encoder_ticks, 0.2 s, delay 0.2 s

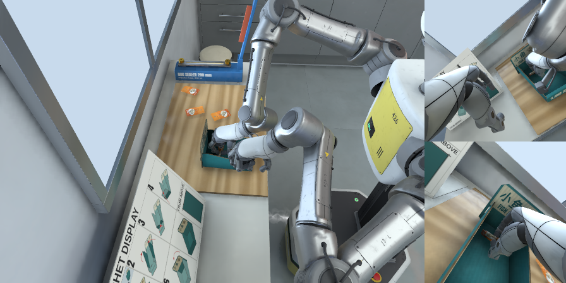R joints 110 33 -114 105 -129 61 -62, 627 -34 29, 18 -1 -98, 98 -6 18, 0, tips 18 41 122, 19 61 124, 7 46 78, -11 43 70. L joints 69 59 -48 143 61 -102 86, 529 142 195, 0 0 -100, -100 7 0, 40, tips 13 -12 129, 16 -89 130, 7 -47 80, -11 -43 72. Torso joints 585. Base. Camera 573 674 932, 7 -64 -76, -100 -8 -3
3302,2422,749,3244,584,2743,1340,0,18,41,122,19,61,124,7,46,78,-11,43,70,2827,2714,1499,3678,2747,886,3027,40,13,-12,129,16,-89,130,7,-47,80,-11,-43,72,585,0,0,2048

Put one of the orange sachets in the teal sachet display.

3303,2422,750,3246,584,2745,1341,17,15,24,127,17,79,129,6,47,80,-11,43,70,2827,2714,1499,3678,2747,886,3027,40,13,-12,129,16,-89,130,7,-47,80,-11,-43,71,585,0,0,2048
